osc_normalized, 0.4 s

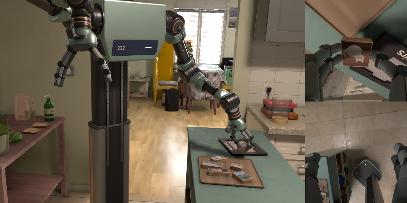R 417 -373 473, 31 -12 -94, -67 -73 -13, 126, tips 0 -75 146, 12 74 147, -12 74 147. L 366 484 73, 24 28 -93, -97 7 -23, 47, tips 0 33 145, 12 -32 146, -12 -32 146. Base. Camera 1240 -736 619, -78 58 -23, 59 80 3

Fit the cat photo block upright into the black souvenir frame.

[0.000, 0.000, 0.000, 0.000, 0.000, 0.000, -1.00, 0.000, 0.000, 0.000, 0.000, 0.000, 0.000, 0.000, 0.000, 0.000, -0.164, 0.193, 0.062, 0.361, -0.216, -0.125, 0.49, 0.000, 0.000, 0.000, 0.000, 0.000, 0.000, 0.000, 0.000, 0.000, 0.000, 0.000, 0.000]
